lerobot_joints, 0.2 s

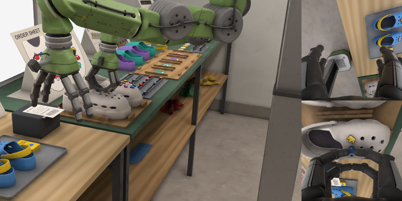R joints -34 20 22 61 146 114 -3, 528 120 91, 10 14 -98, -99 2 -10, 7, tips 19 -11 131, 18 12 131, -18 7 128, -18 -7 129. L joints 50 15 70 23 128 138 -117, 414 594 227, 0 0 -100, 97 -26 0, 126, tips 18 74 147, 18 -74 147, -18 -74 147, -18 74 147. Torso joints 788. Base. Camera -87 1448 626, 28 -89 -36, -95 -32 4
{"right_j1.pos": -33.8, "right_j2.pos": 20.5, "right_j3.pos": 21.8, "right_j4.pos": 60.5, "right_j5.pos": 145.8, "right_j6.pos": 114.0, "right_j7.pos": -2.9, "right_grip.pos": 5, "right_thumb_x.pos": 18.5, "right_thumb_y.pos": -11.1, "right_thumb_z.pos": 131.0, "right_index_x.pos": 18.4, "right_index_y.pos": 11.8, "right_index_z.pos": 131.0, "right_middle_x.pos": -18.4, "right_middle_y.pos": 6.7, "right_middle_z.pos": 128.2, "right_ring_x.pos": -18.4, "right_ring_y.pos": -6.6, "right_ring_z.pos": 128.5, "left_j1.pos": 50.0, "left_j2.pos": 14.9, "left_j3.pos": 69.6, "left_j4.pos": 23.2, "left_j5.pos": 127.8, "left_j6.pos": 137.8, "left_j7.pos": -117.5, "left_grip.pos": 100, "left_thumb_x.pos": 18.4, "left_thumb_y.pos": 74.0, "left_thumb_z.pos": 146.6, "left_index_x.pos": 18.4, "left_index_y.pos": -74.1, "left_index_z.pos": 146.5, "left_middle_x.pos": -18.4, "left_middle_y.pos": -74.1, "left_middle_z.pos": 146.5, "left_ring_x.pos": -18.4, "left_ring_y.pos": 74.1, "left_ring_z.pos": 146.5, "t1.pos": 787.8, "forward.pos": 0.0, "left.pos": 0.0, "turn_left.pos": 0.0}

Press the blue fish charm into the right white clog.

{"right_j1.pos": -33.8, "right_j2.pos": 20.5, "right_j3.pos": 21.8, "right_j4.pos": 60.5, "right_j5.pos": 145.8, "right_j6.pos": 114.0, "right_j7.pos": -2.9, "right_grip.pos": 0, "right_thumb_x.pos": 18.5, "right_thumb_y.pos": -6.2, "right_thumb_z.pos": 127.9, "right_index_x.pos": 18.4, "right_index_y.pos": 4.8, "right_index_z.pos": 127.1, "right_middle_x.pos": -18.4, "right_middle_y.pos": 4.9, "right_middle_z.pos": 127.2, "right_ring_x.pos": -18.4, "right_ring_y.pos": -4.8, "right_ring_z.pos": 127.5, "left_j1.pos": 50.0, "left_j2.pos": 14.9, "left_j3.pos": 69.6, "left_j4.pos": 23.3, "left_j5.pos": 127.8, "left_j6.pos": 137.8, "left_j7.pos": -117.5, "left_grip.pos": 100, "left_thumb_x.pos": 18.4, "left_thumb_y.pos": 74.0, "left_thumb_z.pos": 146.6, "left_index_x.pos": 18.4, "left_index_y.pos": -74.1, "left_index_z.pos": 146.5, "left_middle_x.pos": -18.4, "left_middle_y.pos": -74.1, "left_middle_z.pos": 146.5, "left_ring_x.pos": -18.4, "left_ring_y.pos": 74.1, "left_ring_z.pos": 146.5, "t1.pos": 787.8, "forward.pos": -0.1, "left.pos": -0.1, "turn_left.pos": 0.0}
